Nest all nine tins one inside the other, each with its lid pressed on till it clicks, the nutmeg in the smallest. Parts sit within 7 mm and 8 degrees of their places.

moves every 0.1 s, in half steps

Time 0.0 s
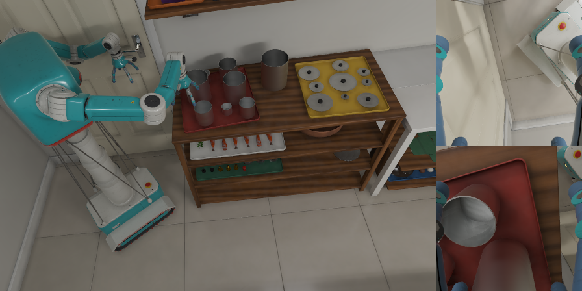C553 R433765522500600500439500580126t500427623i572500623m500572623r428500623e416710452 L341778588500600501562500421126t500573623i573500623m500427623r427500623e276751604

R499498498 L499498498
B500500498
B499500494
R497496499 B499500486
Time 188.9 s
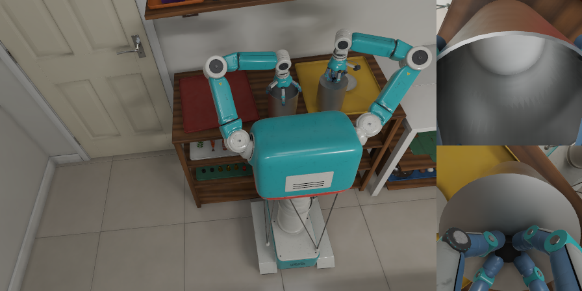C553 R608765533500600500400500495016t500486621i513500620m500515621r484500622e674724508 L549775529510599513401509510126t500575620i574500620m500422620r421500619e473715509

Lt498472507i460497506m494553505r554497506
Lt498472506i460497506m494553505r554497506
Lt498473506i461497506m494553505r554497506
Lt498473506i461497506m493553505r554497506
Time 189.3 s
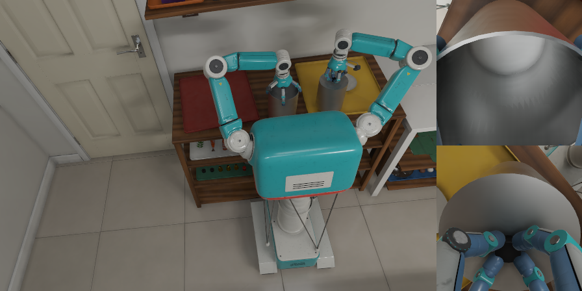C553 R608765533500600500400500495016t500486621i513500620m500515621r484500622e674724508 L549775529510599513401509510126t500575620i574500620m500422620r421500619e473715509

Lt498473506i461497506m493553505r554497506
Lt498473506i462497506m493553505r554497506
Lt498473506i462497506m493553505r554497506
Lt498481505i474498506m497537507r538498508
L502500499t499495502i492499503m499510504r511499504
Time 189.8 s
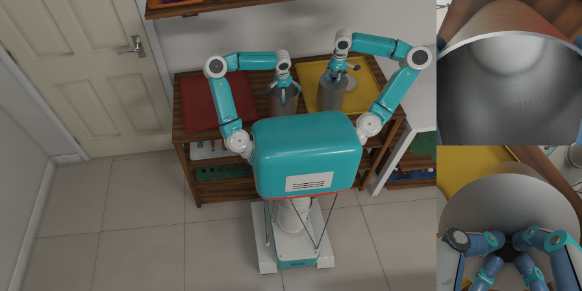C553 R608765533500600500400500495016t500486621i513500620m500515621r484500622e674724508 L549775529510599513401509510126t500575620i574500620m500422619r420500619e473715509

Lt500501500i501500500m500499499r499500499
L499498498t500502501i502500501m500498499r498500499
R498486496 Lt500503499i502500500m500498498r497500498
R489470496 Lt500503498i503500500m500497498r496500497
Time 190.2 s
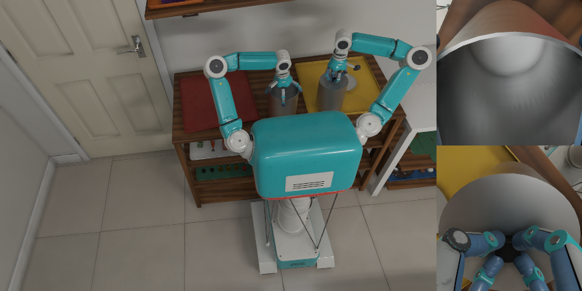C553 R608765533500600500400500495016t500486621i513500620m500515621r484500622e674724508 L549775529510599513401509510126t500579619i579500619m500419618r418500617e473715509

R478448495 L499490498t500512491i513500491m500485490r485500490
R466426494 L497464499t500513491i515500489m500484490
R457408494 L490438498t500508494i511500491m500490493r491500494
R452398492e440456504 L460432495t500501499i503500497m500500499r501500500
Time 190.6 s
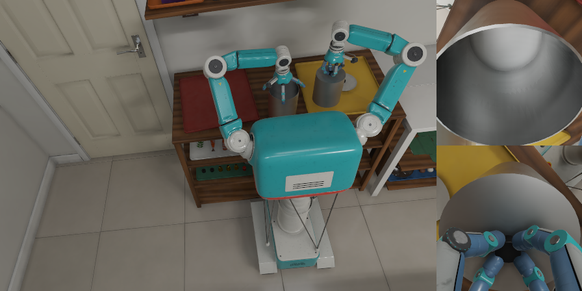C553 R603754533500600500400500495016t500486621i513500620m500515621r484500622e666719509 L549771530510599513401509510126t500591611i590500612m500406609r405500609e473714507

R447394492i465499469m500462466r539499464e433452498 L428442492i499500501m500505503r505500503
R442396490e426454497 L405468490t500499501m500505503r506500503
R436406490e420460498 L396488489
R418432490e409466499 L393498489i499500501m500501501
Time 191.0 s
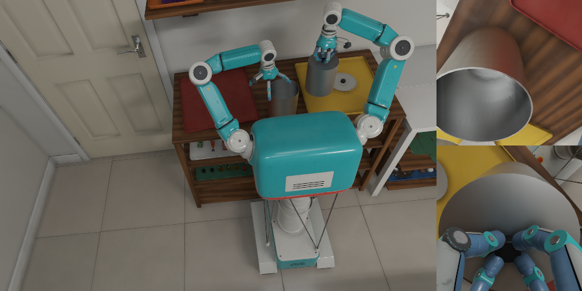C553 R589731532500600500400500495016t500486621i513500620m500515621r484500621e650709510 L530761528510599513401509511126t500590611i591500612m500410612r410500612e456715499

R402458489e401474500 L393498489
R392478487e401484500 L393498489i499500500r499500500
R392488487e402490498 L393498489
R399492488e405496492 L393500489
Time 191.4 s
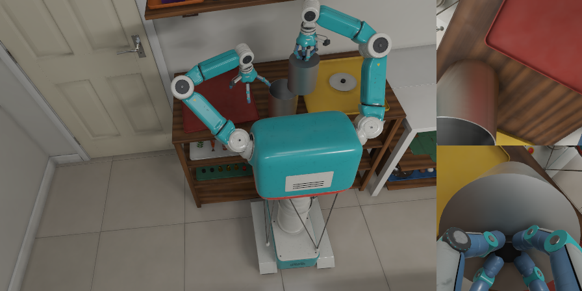C553 R567726530500600500400500495016t500486621i513500620m500515621r484500621e628705510 L506762527510599513401509511126t500590612i589500612m500410612r410500612e437722488

R413492488e414500487 L394502490
R433492489e432502488 L394502490
R456492492e454504491 L398502490
R480492494e478504495 L415502489
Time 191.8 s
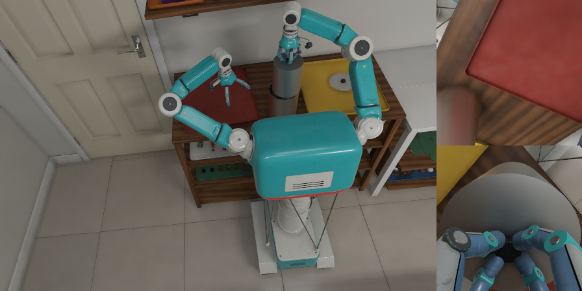C553 R551727528500600500400500495016t500486621i513500620m500515621r484500621e613705509 L483763525510599513401509511126t500590612i589500612m500410612r410500612e425730474

Re494500496 L437502492
L467500496
hold
hold
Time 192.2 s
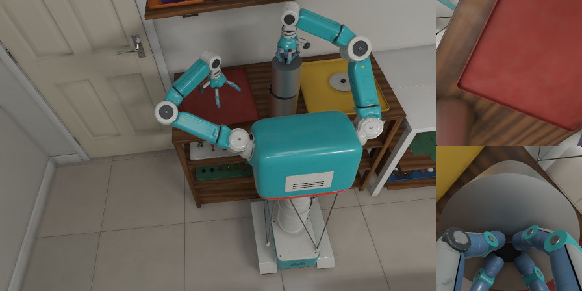C553 R551727528500600500400500495016t500486621i513500620m500515621r484500621e612705508 L474764525510599513401509511126t500590612i589500612m500410612r410500612e422734468

hold
hold
hold
hold
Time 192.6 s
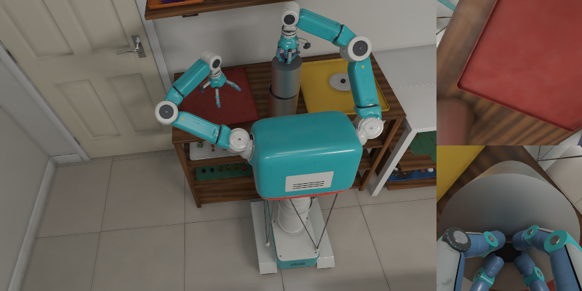C553 R551727528500600500400500495016t500486621i513500620m500515621r484500621e612705508 L474764525510599513401508511126t500590612i589500612m500410612r410500612e422734468

L501496497
hold
hold
hold
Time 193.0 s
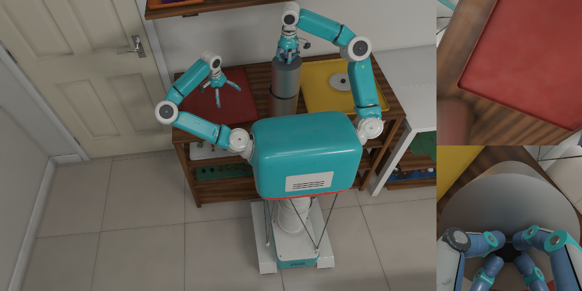C553 R551727529500600500400500495016t500486621i513500620m500515621r484500621e612705508 L474764525510599513401508511126t500590612i589500612m500410612r410500612e422734468

hold
R497512499505500502500
R495536503509500505500
R497556504
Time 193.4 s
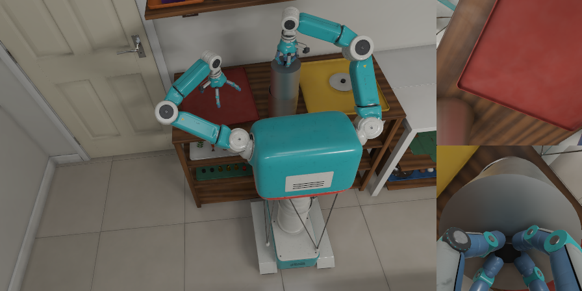C553 R550731529499600503400499495016t500486621i513500620m500515621r483500622e615706510 L474764525510599513401509511126t500590612i589500612m500410612r410500612e422734468

R499566498e528514522
R498580501t500527479i465499469r540499461e526518523
R502572499e521518521
R502572495e517520523
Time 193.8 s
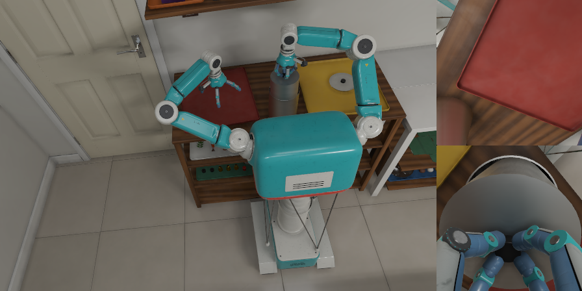C553 R550751530498600503400499495016t500486621i513500620m500515621r483500622e620710515 L474764525510599513401509510126t500590612i589500612m500410612r410500612e422734468

R501570497e515520522
R500570500e509520520
R501568497e507520519 L501498497
R501554497e505518515
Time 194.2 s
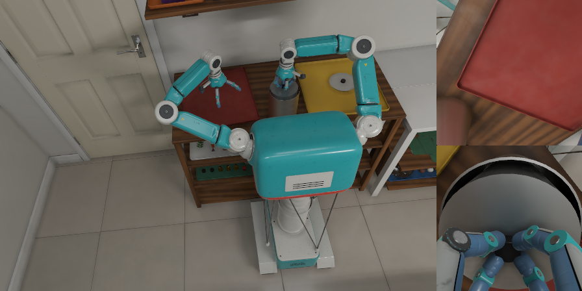C553 R550768530498600504400499495016t500486621i513500620m500515621r483500622e622715520 L474764525510599513401509510126t500590612i589500612m500410612r410500612e422734468

R501540497e503514512
R501524497e501508506
R501512497e500504504
R501504497e501502502
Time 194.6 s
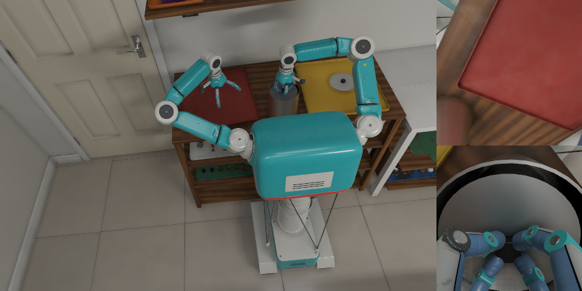C553 R550773530498600504400498495016t500486621i513500620m500515621r484500621e623717522 L475763524510599513401508511126t500590612i589500612m500410612r410500612e422733468

Rm499462465r539499463e499504503
hold
hold
R501496497
R501490497
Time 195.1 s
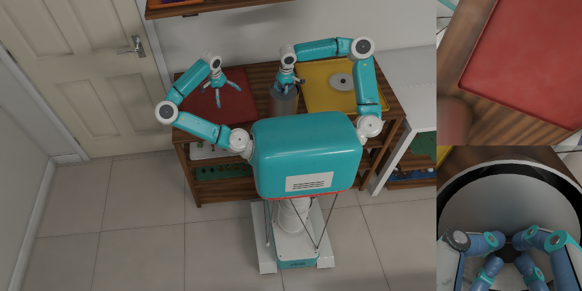C553 R550773530498600504400498495016t500486621i513500620m500515621r484500622e623717522 L474764525510599513401508510126t500590612i589500612m500410612r410500612e422734469

R502488495
R502490490
R502496490
R500502496
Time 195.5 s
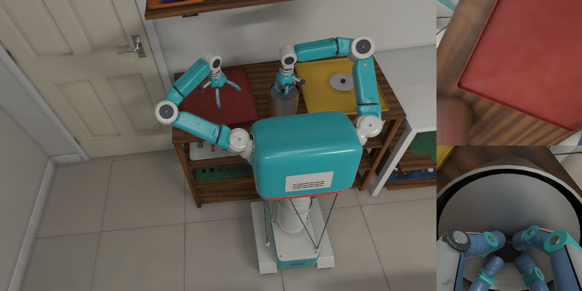C553 R550773529498600504400498495016t500486621i513500620m500515621r484500622e623717522 L474763525510599513401509510126t500590612i589500612m500410612r410500612e422734468

R501504497
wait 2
R501504497t500515491i479500487m499477485r524500485
R501502497t500501500i499500500m500499500r501500500
Rt500499500i501500500m500501500r499500500
Rt500498500i502500500m500502500r498500500
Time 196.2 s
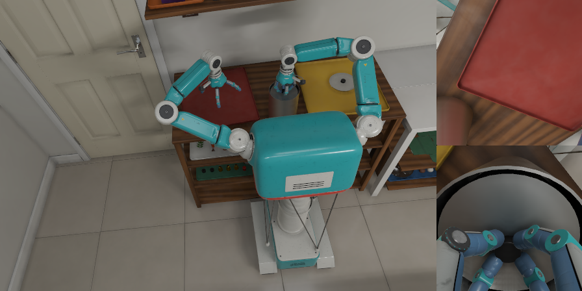C553 R550773529498600504400498495018t500484622i514500621m500516622r482500622e623717522 L474764525510599513401508510126t500590612i589500612m500410612r410500612e422734469

Rt500497500i503500500m500503500r498500500
R499500498t500491500i509500501m500509500r493500500
R501486497t500488501i512500501m500512501r491500500e499492494
R502470499t500487502i510500502m500513502r493500501e501486488
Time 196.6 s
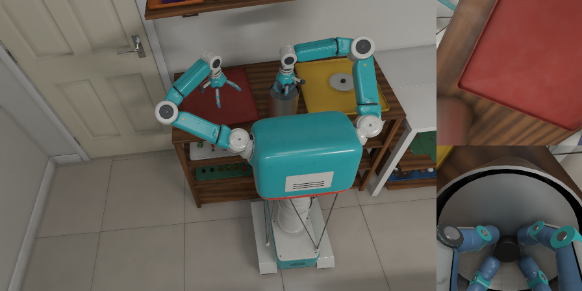C553 R550773529498600504400498495029t500479621i519500621m500521622r478500622e623717522 L474764525510599513401508510126t500590612i589500612m500410612r410500612e422734468

R502462499t500495501m500506501
R499466498i503500501m500501501
R499480498m500499500
R499492498t500501500
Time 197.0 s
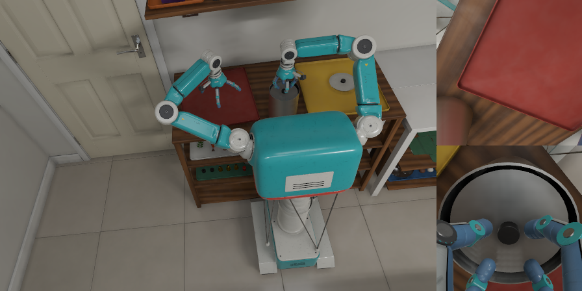C553 R550766529498600504400498495045t500471623i527500623m500529623r472500623e623715520 L474764525510599513401508510126t500590612i589500612m500410612r410500612e422734469

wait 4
R500498500i501500500
hold
hold
hold
R527498514
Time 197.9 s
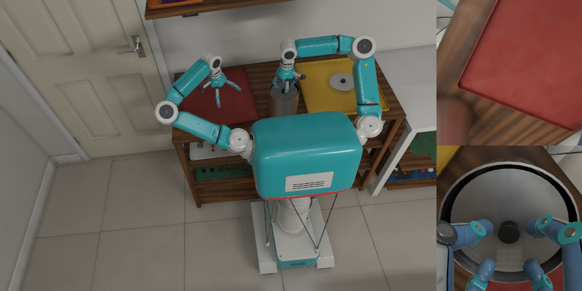C553 R550766529498600504400499495044t500472623i528500623m500529623r472500623e622715520 L474764525510599513401508510126t500590612i589500612m500410612r410500612e422734469

R554498530
R577498541e570510507
R587498548e577512504
R590502550497500499500e579518503
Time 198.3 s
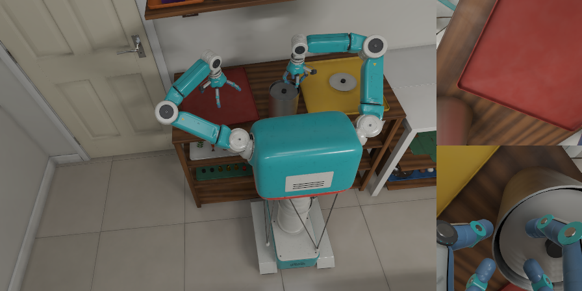C553 R563766536498600504400498495044t500472623i528500623m500529623r472500623e637717521 L474764525510599513401509511126t500590612i589500612m500410612r410500612e422734469

R592508550e577520499
R589518549
R588524547
R587532548499500498500
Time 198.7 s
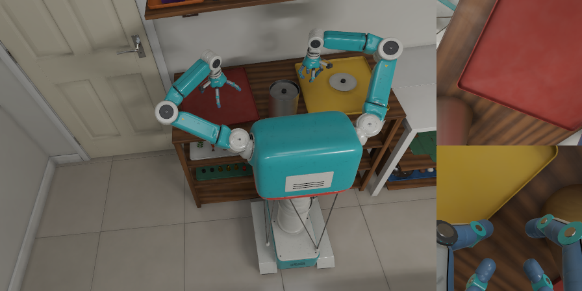C553 R585770548498600502400498495044t500472623i528500623m500529623r472500623e653723521 L474763525510599513401509511126t500590612i589500612m500410612r410500612e422734468

R585538549
R582540548e555528490
R583540545
R583538545500500500500
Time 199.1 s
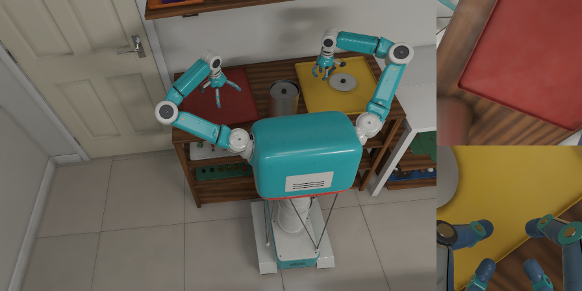C553 R604779558499600502400499495044t500472623i528500623m500529623r472500623e665729519 L474764525510599513401509510126t500590612i589500612m500410612r410500612e422734468

R584540547497500499500
R582542548
R583542545e532528492
R583540545e527524492
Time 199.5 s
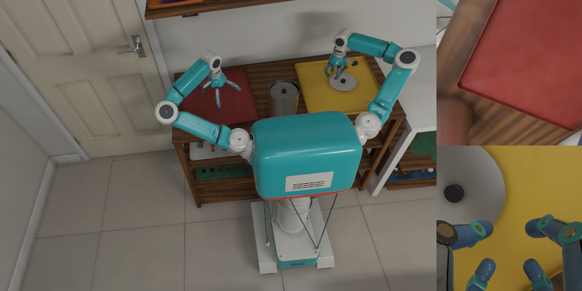C553 R622789568499600500400499495044t500472623i528500623m500529623r472500623e674737517 L474764525510599513401509510126t500590612i589500612m500410612r410500612e422734468

R580538544e523524493
R569532538499500498500e514520498
R551524529
R527512516
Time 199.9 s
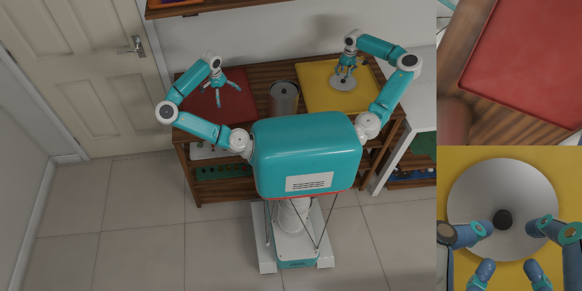C553 R637797576500600500400500495044t500472623i528500623m500529623r472500623e677741516 L474764525510599513401508510126t500590612i589500612m500410612r410500612e422734469

hold
hold
hold
hold
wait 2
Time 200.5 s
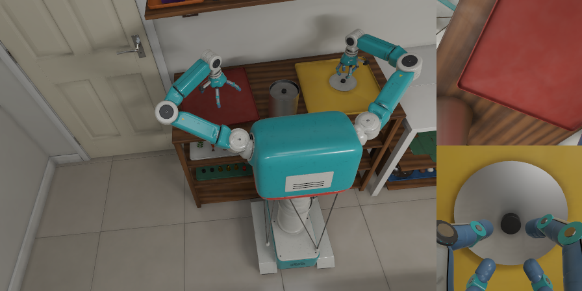C553 R638797577500600500400500495044t500472623i528500623m500529623r472500623e677742516 L474764525510599513401508510126t500590612i589500612m500410612r410500612e422734469

R499496498
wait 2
R498526496502500504500
R500554496503500505500
R503558496
